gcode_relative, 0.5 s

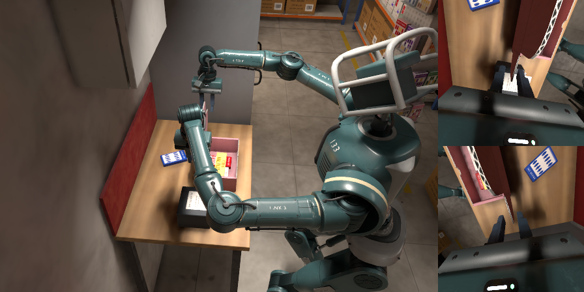R 614 -131 193, -5 14 -99, 95 30 -1, 26. L 529 137 189, 3 -14 -99, -95 -30 1, 26. Base. Camera 137 839 988, 29 -67 -68, -91 -41 1

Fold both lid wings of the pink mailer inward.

T1 G91 G1 X-0.4 Y2.2 Z-14.8
T2 G91 G1 X0.9 Y-2.2 Z-15.3
